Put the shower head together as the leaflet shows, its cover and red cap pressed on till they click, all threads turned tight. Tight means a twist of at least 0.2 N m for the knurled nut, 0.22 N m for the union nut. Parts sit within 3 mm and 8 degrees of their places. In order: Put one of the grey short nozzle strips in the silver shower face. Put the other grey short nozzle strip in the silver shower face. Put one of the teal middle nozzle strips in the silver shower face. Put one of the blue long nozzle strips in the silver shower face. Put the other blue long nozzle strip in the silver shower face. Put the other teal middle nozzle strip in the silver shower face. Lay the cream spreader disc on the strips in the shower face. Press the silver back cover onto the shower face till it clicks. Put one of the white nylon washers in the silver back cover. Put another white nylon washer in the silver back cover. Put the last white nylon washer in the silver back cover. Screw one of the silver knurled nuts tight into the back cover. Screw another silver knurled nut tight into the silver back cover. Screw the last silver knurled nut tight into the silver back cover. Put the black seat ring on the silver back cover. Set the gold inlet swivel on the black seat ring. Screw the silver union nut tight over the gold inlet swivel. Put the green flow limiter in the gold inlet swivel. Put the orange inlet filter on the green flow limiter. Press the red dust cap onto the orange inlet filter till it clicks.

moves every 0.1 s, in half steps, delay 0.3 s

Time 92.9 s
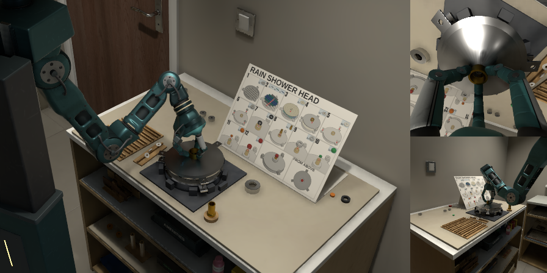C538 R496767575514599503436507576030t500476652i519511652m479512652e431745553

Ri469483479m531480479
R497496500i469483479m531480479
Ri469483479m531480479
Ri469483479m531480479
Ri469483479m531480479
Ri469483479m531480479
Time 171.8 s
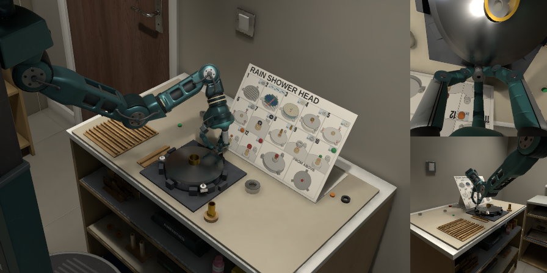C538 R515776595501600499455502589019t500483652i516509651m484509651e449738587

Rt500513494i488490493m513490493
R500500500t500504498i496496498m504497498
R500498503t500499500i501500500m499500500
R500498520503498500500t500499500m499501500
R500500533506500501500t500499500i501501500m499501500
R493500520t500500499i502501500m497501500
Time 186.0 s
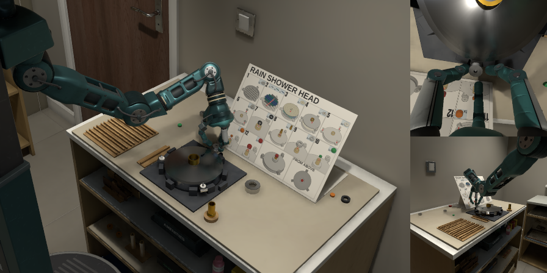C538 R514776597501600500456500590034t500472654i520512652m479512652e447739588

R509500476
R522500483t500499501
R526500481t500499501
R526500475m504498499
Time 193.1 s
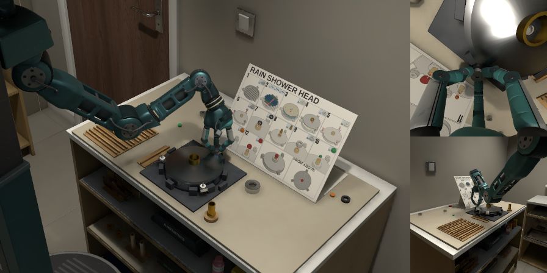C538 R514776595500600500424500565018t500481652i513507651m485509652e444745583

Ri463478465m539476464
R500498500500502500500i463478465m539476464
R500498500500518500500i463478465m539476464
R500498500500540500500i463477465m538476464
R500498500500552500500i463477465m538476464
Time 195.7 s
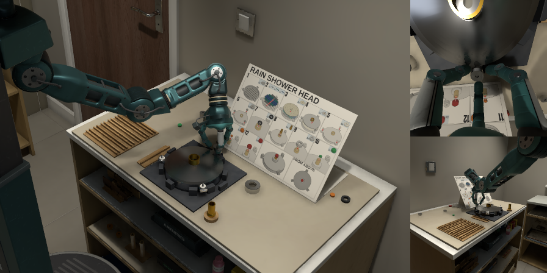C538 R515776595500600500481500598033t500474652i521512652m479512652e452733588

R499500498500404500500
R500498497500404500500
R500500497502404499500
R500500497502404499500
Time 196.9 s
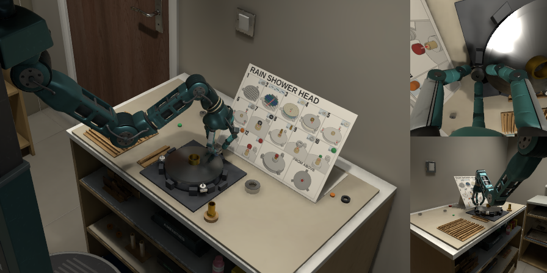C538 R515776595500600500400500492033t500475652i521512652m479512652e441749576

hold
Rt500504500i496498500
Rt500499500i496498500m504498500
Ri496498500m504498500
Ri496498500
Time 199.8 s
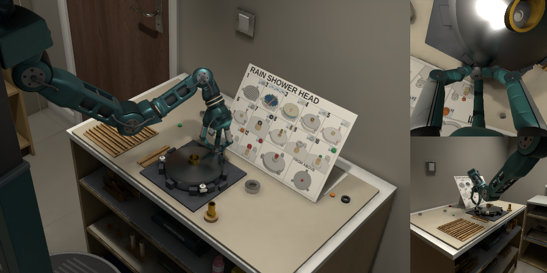C538 R514776595500600500427500568021t500477652i514508652m485509652e445743584

Ri501500499
Rt500501499
Rt500503500m502499499
R500500500t500503500
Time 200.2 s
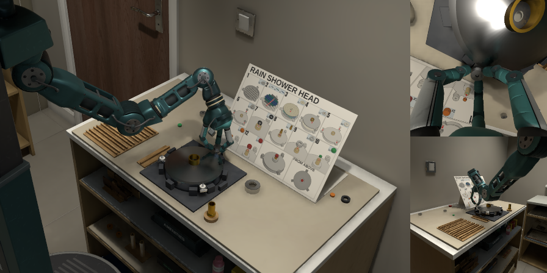C538 R515776595500600500427500569025t500475652i516509651m483510652e445743584

Rm502499498
Rm503498498
R500498500t500499499m502499498
R498486501t500494500i508504501m494503500
R498474507500498500500t500493500i508505501m491505500
R492480533500492500500t500495501m491505502
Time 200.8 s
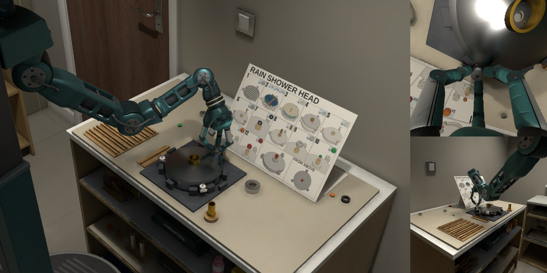C538 R515776595500600500427500568023t500477652i516509651m484509651e445743584

R488492564500484500500i504502501m495503502
R483498588498478501500i502501501
R480498600500474500500
R479500603500474500500
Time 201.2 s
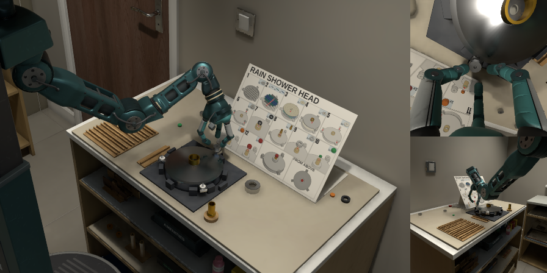C538 R513772602500600500423500564040t500471652i524514652m475514652e445741588

R479500603500474500500
R479498603502474499500
R478500604502474499500
R479500603501474502500
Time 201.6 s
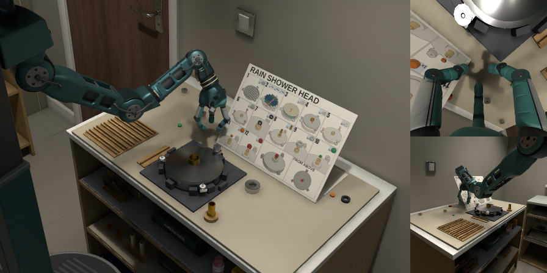C538 R509772624500600499412500547041t500471652i525514653m475515652e442737599

R481502602501474502500
R482508593502476499500
R484516579502480499500
R490524547502488499500
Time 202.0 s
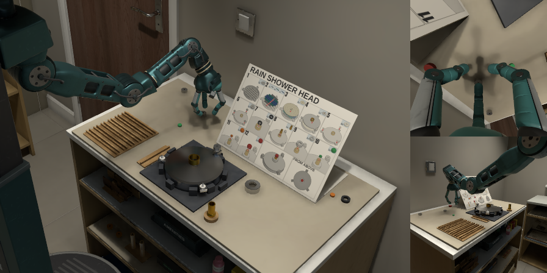C538 R504773650499600499404500527041t500471652i525514653m475515652e440730610

R498530517
R500522503
hold
hold
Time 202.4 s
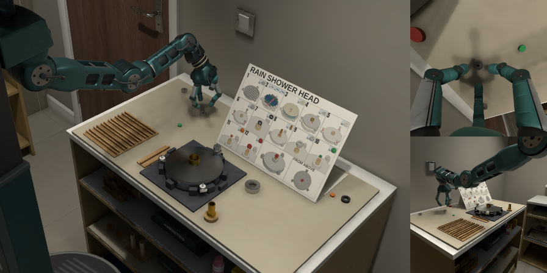C538 R502777658500600500402500519041t500471652i525514653m475515652e439724615

R500512497
R502526499
R502534499
R500532500
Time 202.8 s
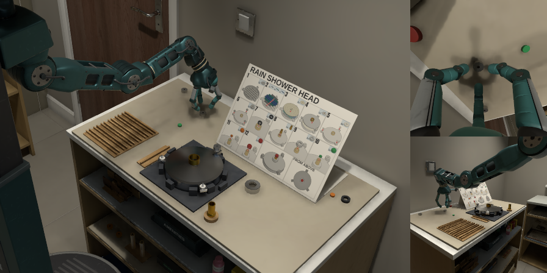C538 R503780658500600500402500519041t500471652i525514653m475515652e439725615

R500526500
R500518500
hold
R500502500
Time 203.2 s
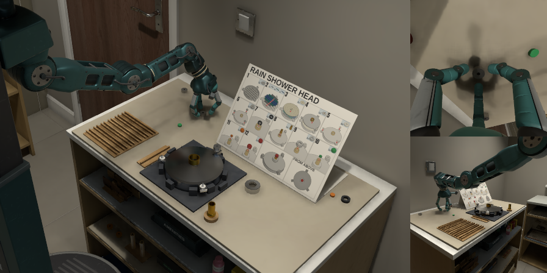C538 R503786658500600500402500519041t500471652i525514653m475515652e439725615

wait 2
Rt500505500i495497500m504498500
hold
Rt500505500m504498500
Rt500505500i495497500m504498500
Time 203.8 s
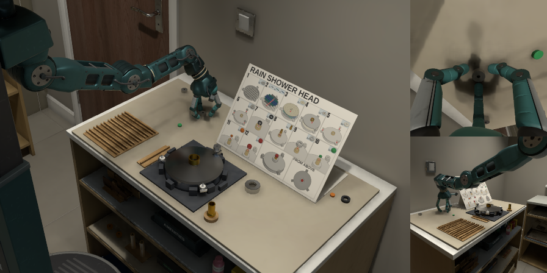C538 R503787658500600500402500519041t500471652i525514653m475515652e439725615

Rt500505500i495497500m504498500
Rt500505500i495497500m504498500
Rt500505500i495497500m504497500
Rt500503500i499499500m504497500
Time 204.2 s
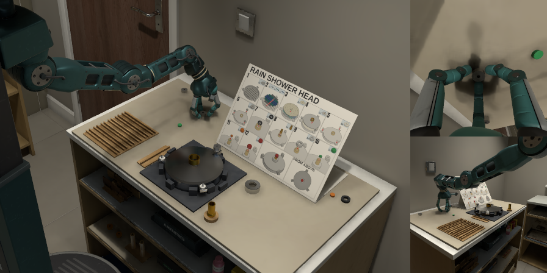C538 R503787658500600500402500519028t500478652i519511653m479512652e439725615

Rt500501500i498499499m501499500
Rt500507497i490494495m508495496
Rt500512494i484491491m514492492
Rt500512494i484491491m515492492
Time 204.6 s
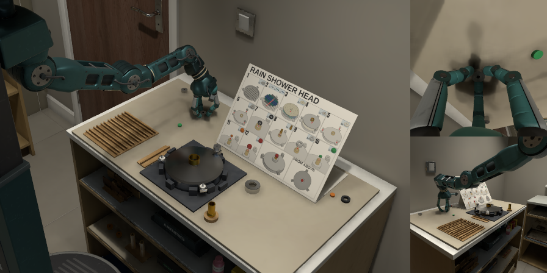C538 R503787658500600500402500519022t500481653i516509653m482510653e439725615

hold
Ri486492492
hold
hold
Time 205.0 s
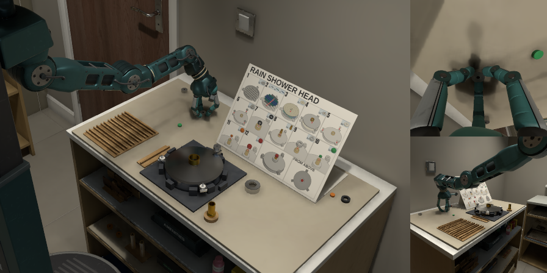C538 R503787658500600500402500519019t500483652i514508652m483510652e439725615

R500496500
R500486500e501482502
R500472500e501466502
R500456500e500458500
R499448498e500458500
R500444500e500458500
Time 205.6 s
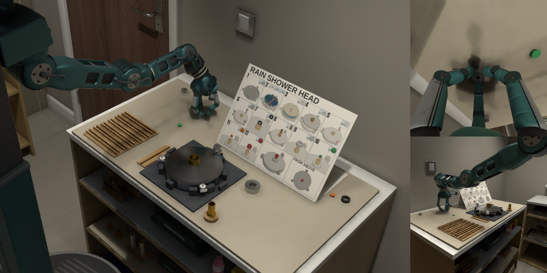C538 R503784658500600500402500519019t500483652i514508652m483510652e439721615

R498452501e500460500
R497460500e500460500
R500460500e500456500
R500458500e501456502
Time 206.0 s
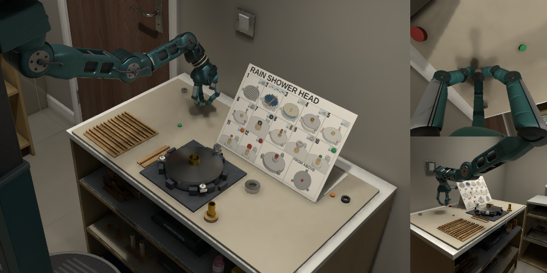C538 R503771658500600500402500519019t500483652i514508652m483510652e439712615

R500456500e500456500
R499458498e500456500
R500462500e500454500
R500472500e501456502
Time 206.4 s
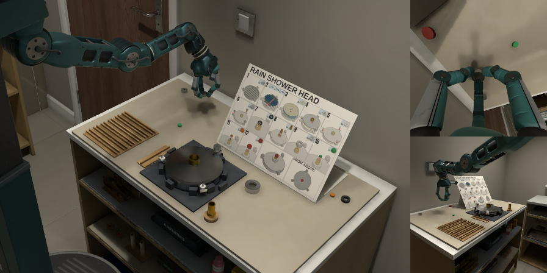C538 R503763658500600500402500519019t500483652i514508652m483510652e439702615

R500484500e501474502
Re500494500
hold
hold
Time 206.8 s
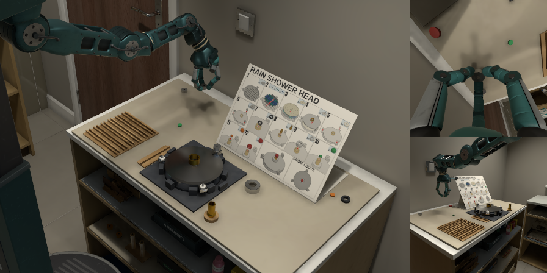C538 R503757658500600500402500519019t500483652i514508652m483510652e439694615

hold
R492500483
R484504462500498500500
R476508438500496500500t500511495i485492492m516491491
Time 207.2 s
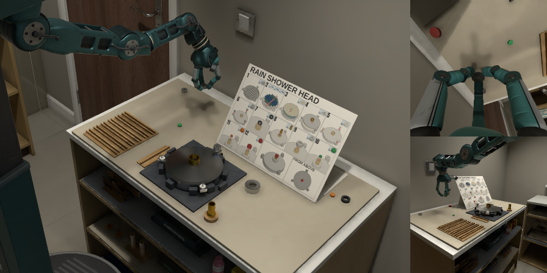C538 R503757658500600500402500519019t500483652i514508652m483510652e439694615

R469508421500496500500i485492492
R463510410501496502500t500513494i483491491m518489490
R462510406500496500500t500514493i481490489m519488488
R460512403500496500500t500515492i480489488m520488487
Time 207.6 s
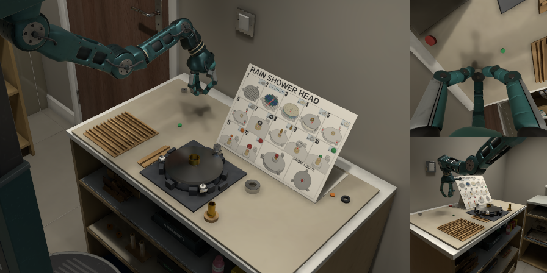C538 R497759646500600500402500517019t500483652i514508652m483510652e432712604

R460512403498494501500i481490488
R461510404i481490489
R463510403500496500500
R461512402500494500500
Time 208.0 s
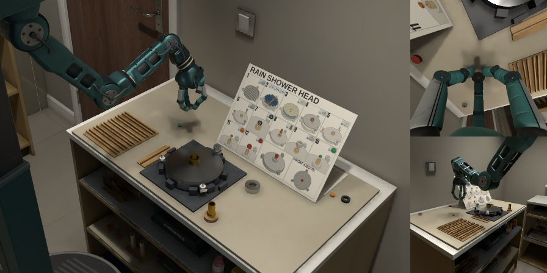C538 R488761625500600501401500514018t500483652i514508652m483510652e422728589

R461512404t500513494i483491491m518489490
R461512404500496500500t500511495i485492492m516490491
R461512404500496500500t500510496i487493493m515491492
R463516410498496501500i486493493
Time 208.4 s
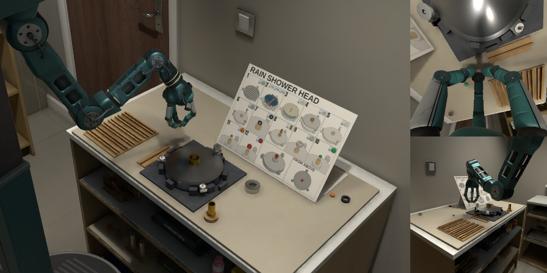C538 R478764601501600501401500510019t500483652i514508652m483510652e411736575

R469520421498496501500t500510495i486493493
R480526450
R492530479
R498522494
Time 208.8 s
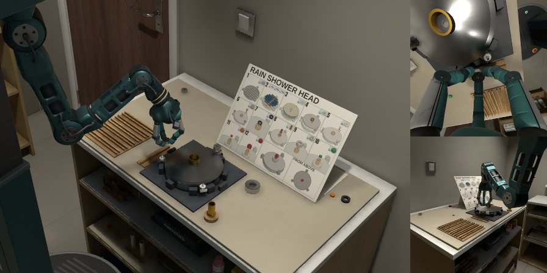C538 R471768584500600501400500507019t500482652i514508652m483510652e399741565

hold
hold
hold
R500504500
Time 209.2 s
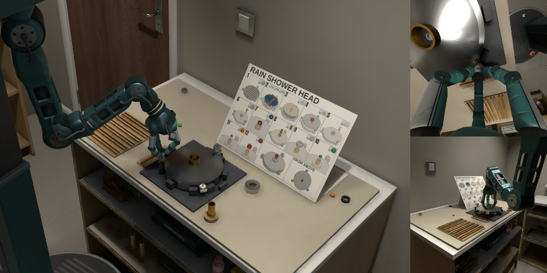C538 R470772581500600501400500507019t500482652i514508652m483510652e395741563

R501508502501498502500
R501512502
R501512502500500500500
R500508500
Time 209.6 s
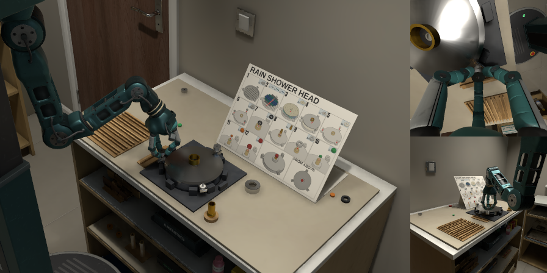C538 R470773581500600501400500506019t500482652i514508652m483510652e395741563

hold
hold
R500504500
R500506500500502500500
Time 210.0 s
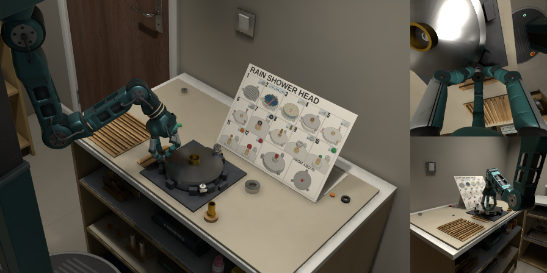C538 R470775581500600501400500506019t500482652i514508652m483510652e395741563

R500506500500512500500
R500504500500524500500
R500504500500542500500t500512494i484492491m517490490
R498504501498556501500t500513494i482491490m519489489
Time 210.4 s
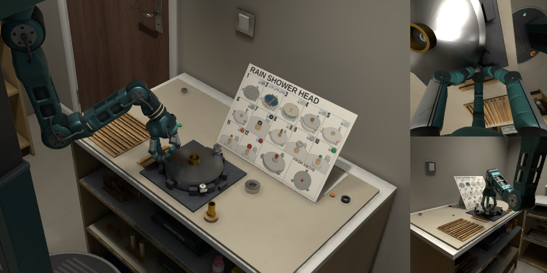C538 R470775581500600501400500510019t500483652i514508652m483510652e394741563

R498504501498562501500t500515493i480490489m521488488
R498504501500562500500i481490489
R498502501500562500500i481490489m520488487
R498502501501564502500i481490489
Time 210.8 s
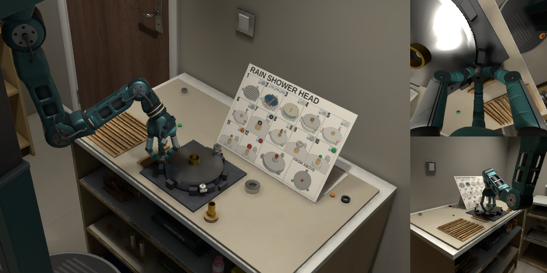C538 R470776581500600501411500546018t500483652i514508652m483510652e397741565

R498504501500564503500
R498502501498558501500
R498502501498536501500
hold
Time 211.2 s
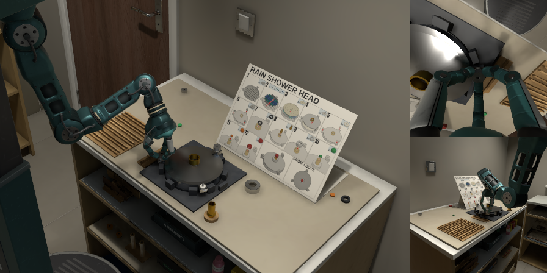C538 R470776581500600501446499584018t500483652i514508652m483510652e403739568

hold
R500500500t500511495i485493492m516491492
R500498503t500504499i495497498m506497498
R503498520t500499500i501500500m499500500
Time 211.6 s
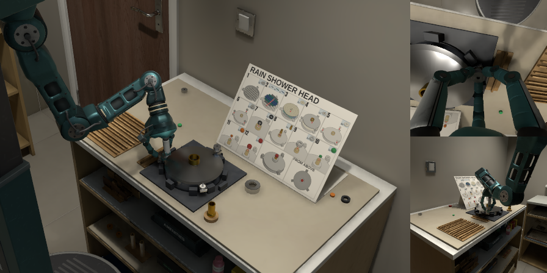C538 R470776581500600501456500590018t500483652i514508652m483510652e405739570

R504500535t500499500
R496502525t500501499i501501500m497502500
R485504504t500504497i502501499
R472504496t500504497i504502500m496502500
R465504494t500505497m498501500
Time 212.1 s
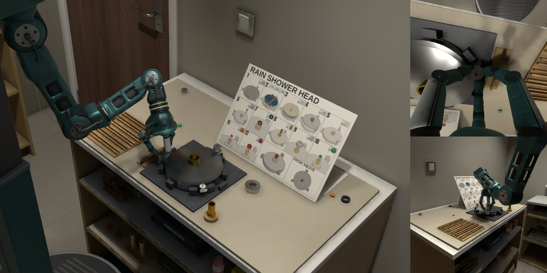C538 R470775584501600500456500590026t500474654i515509652m483510652e407738571

R474502482t500507497
R491500472t500508497
R510500477t500503499i501501500
R524500485498500501500t500499501i502501500m502499500
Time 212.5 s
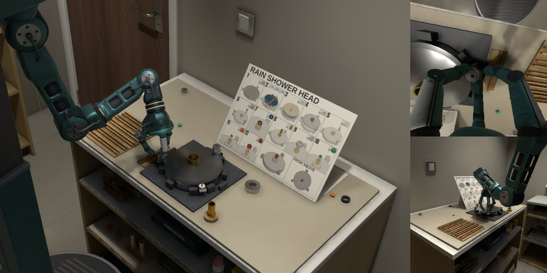C538 R465776583500600500456500590031t500474653i518511652m480512652e402740569

R528500481t500498501m504498499
R525500476t500498501
R526500488m507496498
R526500505m508495497
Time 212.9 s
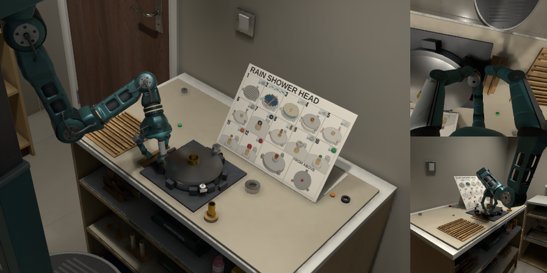C538 R468776579500600500455499589033t500478651i520512652m475514653e404739568

R516500521m504497499
R504500529t500499500m499500500
R502500533
R507500532
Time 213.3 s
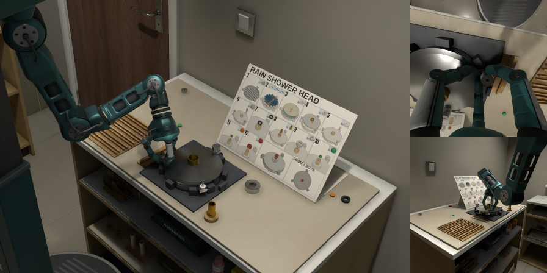C538 R473776578499600500456500590030t500477652i522513653m482511651e408738570

R496500528i494497498
R481498522i493496497
R475500504i496498498m499500500
R474500489t500501500i499500500
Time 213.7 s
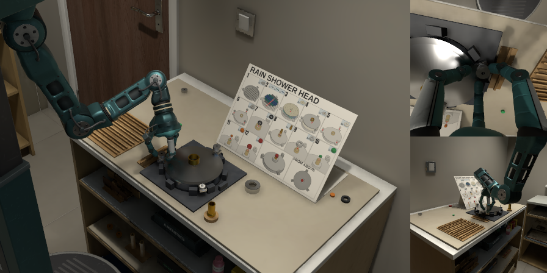C538 R473776584499600500455500589034t500476652i525515654m480511652e409738572

R469500486i501501501
R466502488t500505499
R475502484t500507498
R491500474t500507498
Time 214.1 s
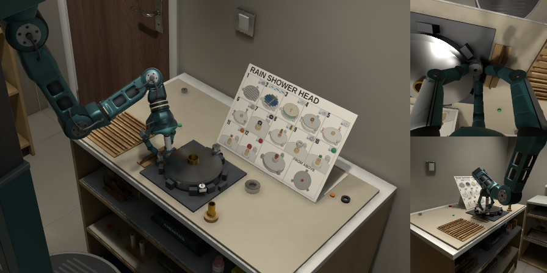C538 R468775584500600500455500590034t500471654i520512652m480512652e405739570

R509500476
R522500483t500499500m501500500
R528500481m502499500
R525502476m504498499
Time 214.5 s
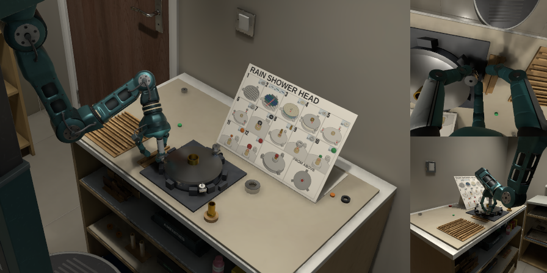C538 R465776580500600500455500589031t500478652i521512652m478513652e402740568

R526502488m506497498
R528500507m507496498
R516498521t500499500m503498499
R503498528m500500501
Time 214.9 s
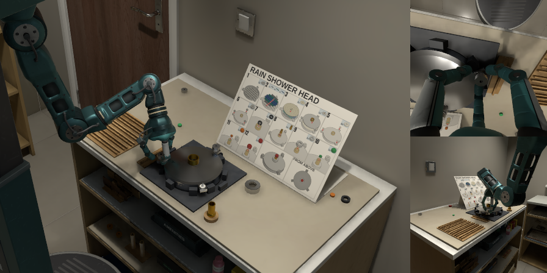C538 R470776577499600500455499589034t500476652i521512652m475514653e406739569

R503500530
R507500532
R497500530i495497498m499500500
R482500523i493496498
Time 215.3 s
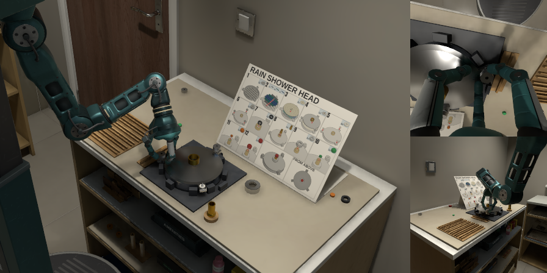C538 R473776581499600500455500589035t500475652i525515654m480512652e408738571

R475500504i496498499
R473500488i499500500
R469502486t500503500
R467502490t500505499i501501500
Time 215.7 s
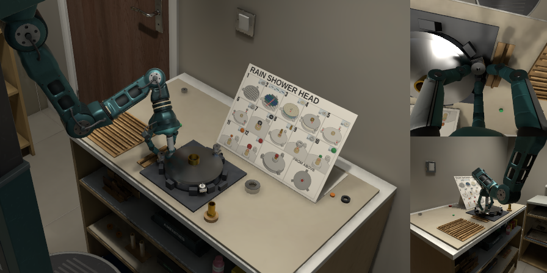C538 R471776586500600500455500590033t500473653i521512652m479512653e407738572

R477500482t500507499
R490500473t500507498
R509502476
R522502483t500499500
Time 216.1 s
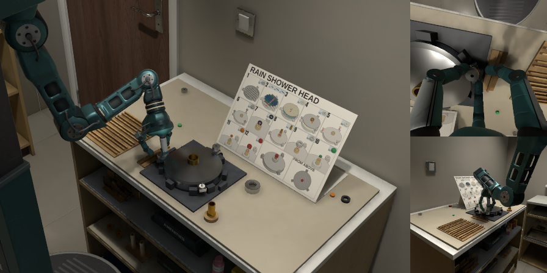C538 R466776583500600500455500589034t500472653i521512652m479512653e402740569

R527500482
R525500476m504497498
R526500488t500499500m506497498
R528500507m507496497
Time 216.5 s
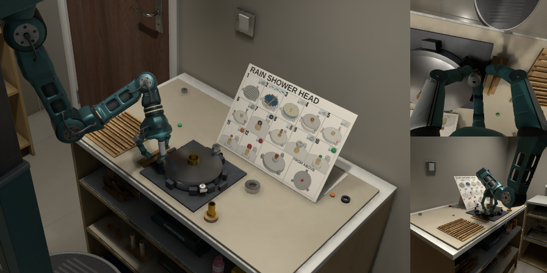C538 R468776579500600501455499589035t500477652i521512652m475515654e404739568

R516500521m503498499
R504498529m500500501
R504500532
R507500532
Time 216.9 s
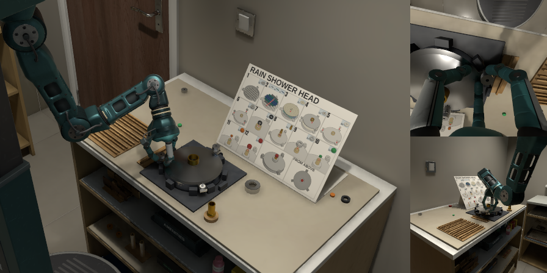C538 R473776578499600500456500590032t500476652i523513652m480512652e408738570

R496500528i494497499m499500500
R481500522i493496498
R474500502
R474498489i499500500
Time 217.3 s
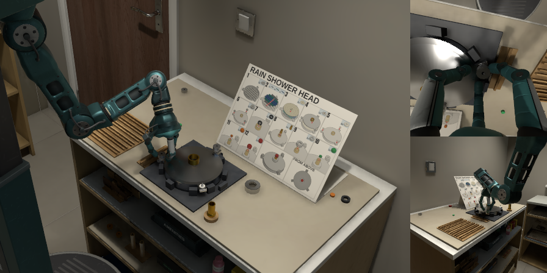C538 R473776584499600500455500589035t500476652i525515653m479512653e409738572

R469500486i501501501
R467502490t500505499
R477502482t500506498
R492500473t500507498
